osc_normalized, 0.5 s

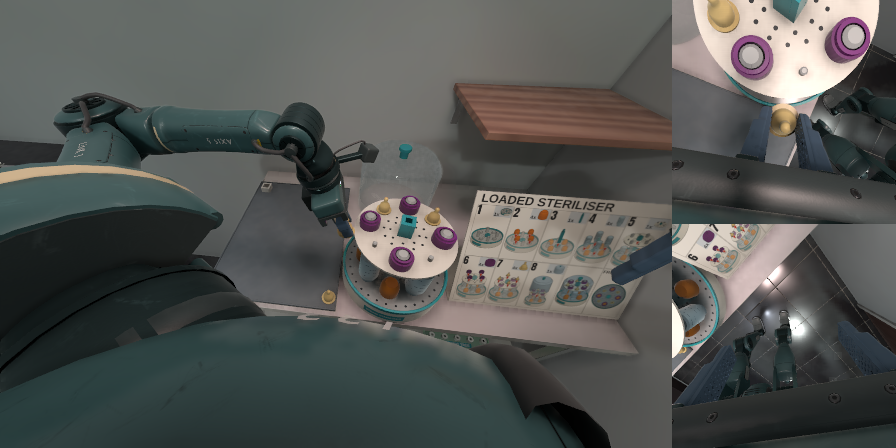R 404 -213 358, 0 0 -100, 0 -100 0, 110. L 346 208 253, 22 -26 -94, -77 -64 -1, 27. Base. Head 36 49. Camera 92 47 597, 53 39 -75, 59 -80 0

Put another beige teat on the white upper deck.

[0.000, 0.000, 0.000, 0.000, 0.000, 0.000, -1.00, 0.240, -0.630, 0.162, 0.000, 0.000, 0.000, 0.59, 0.000, 0.000, 0.000, 0.000, 0.000]
